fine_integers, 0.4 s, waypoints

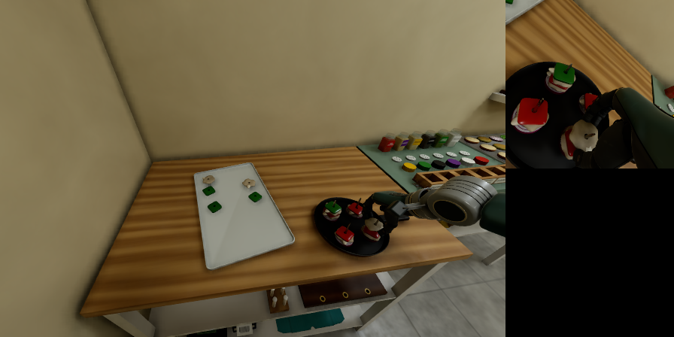R 376 -446 921, -2 0 -100, 100 -9 -2, 41, tips 15 17 124, 23 72 125, 6 73 125, -10 42 58, -22 42 52. Base. Head -14 37. Camera 135 -27 1374, 77 -19 -61, -25 -97 0
37561,-44604,92100,-23152,-21069,186,4106,1542,1653,12431,2337,7206,12550,632,7313,12494,-990,4170,5799,-2196,4156,5217,0,0,0,-2481,6510

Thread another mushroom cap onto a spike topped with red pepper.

40523,-40925,97146,-23453,-20787,160,5212,1539,1113,12432,2337,8176,12550,634,8183,12494,-989,4170,5999,-2196,4156,5417,-4,-5,0,-2472,6508
